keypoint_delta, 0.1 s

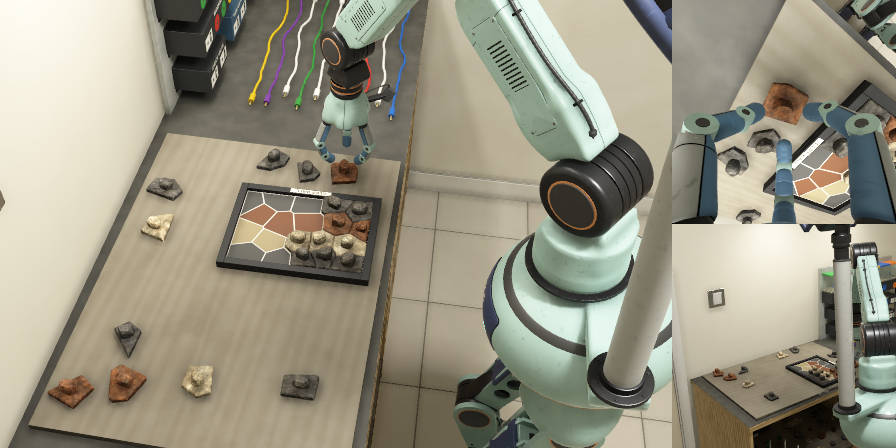R 28 1070 1188, 0 100 0, -11 0 -99, 44, tips 0 -30 146, 26 15 146, -26 15 147. Base. Camera 1145, 1 73 68, 100 -1 0

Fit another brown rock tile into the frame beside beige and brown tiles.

R500507500500500506499501497t500500500i500500500m500500500 B500500500
